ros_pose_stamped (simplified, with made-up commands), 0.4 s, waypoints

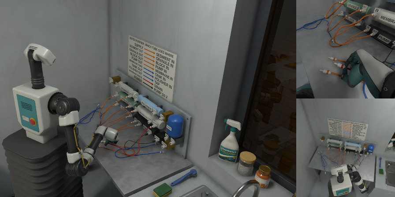R 342 -194 851, -4 42 -91, 100 8 0, 0, tips 18 35 106, 18 55 109, 7 44 64, -10 41 57, -21 40 52. Base. Camera -906 -1128 1970, 80 41 -44, 47 -88 5
pose: {position: {x: 0.3418, y: -0.1937, z: 0.8507}, orientation: {x: -0.662, y: -0.718, z: -0.145, w: 0.160}}
gripper: {position: 0.0000}
thumb: {thumb_x: 0.0182, thumb_y: 0.0350, thumb_z: 0.1065}
index: {index_x: 0.0184, index_y: 0.0550, index_z: 0.1091}
middle: {middle_x: 0.0068, middle_y: 0.0436, middle_z: 0.0644}
ring: {ring_x: -0.0097, ring_y: 0.0414, ring_z: 0.0572}
little: {little_x: -0.0214, little_y: 0.0403, little_z: 0.0522}
base: {forward: 0.0000, left: 0.0000, turn_left: 0.000}

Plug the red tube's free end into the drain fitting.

pose: {position: {x: 0.3424, y: -0.1941, z: 0.8629}, orientation: {x: -0.661, y: -0.720, z: -0.148, w: 0.151}}
thumb: {thumb_x: 0.0194, thumb_y: 0.0463, thumb_z: 0.1002}
index: {index_x: 0.0216, index_y: 0.0431, index_z: 0.1014}
middle: {middle_x: 0.0069, middle_y: 0.0446, middle_z: 0.0631}
ring: {ring_x: -0.0102, ring_y: 0.0419, ring_z: 0.0566}
little: {little_x: -0.0212, little_y: 0.0407, little_z: 0.0518}
base: {forward: 0.0001, left: 0.0001, turn_left: 0.000}
